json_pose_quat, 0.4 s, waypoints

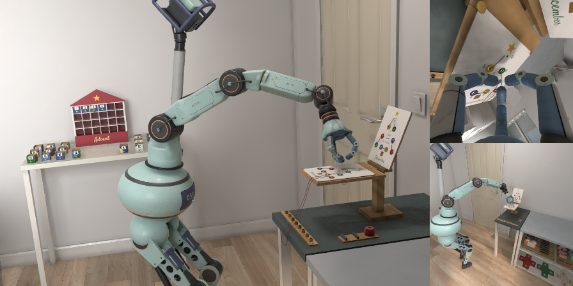R 721 -177 1014, 34 -50 -80, 45 -66 60, 14, tips 0 -15 133, 13 8 133, -13 8 133. Base. Camera 901 -1901 1517, -34 91 -24, 94 34 -7
{"arm": {"position": [0.721, -0.177, 1.014], "rotation": [0.304, 0.905, 0.282, 0.093], "gripper": 0.014, "thumb": [0.000, -0.015, 0.133], "index": [0.013, 0.008, 0.133], "middle": [-0.013, 0.008, 0.133]}, "base": [0.000, 0.000, 0.000]}

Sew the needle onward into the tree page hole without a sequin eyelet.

{"arm": {"position": [0.725, -0.182, 1.005], "thumb": [0.000, -0.014, 0.133]}}
